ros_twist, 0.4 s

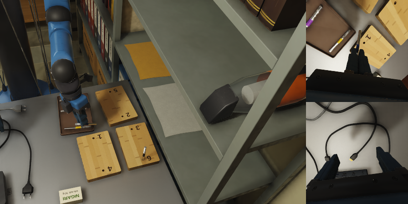R 558 -162 100, 0 0 -100, 0 100 0, 94. L 619 153 95, 22 16 -96, 89 38 26, 7. Camera 1306 -16 1035, -55 36 -76, 42 90 12

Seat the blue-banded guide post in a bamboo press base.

right_twist: {linear: {x: 0.000, y: 0.000, z: 0.000}, angular: {x: 0.00, y: 0.00, z: 0.00}}
right_gripper: {position: 0.094}
left_twist: {linear: {x: 0.139, y: 0.025, z: 0.029}, angular: {x: -0.51, y: -0.30, z: 0.36}}
left_gripper: {position: 0.000}
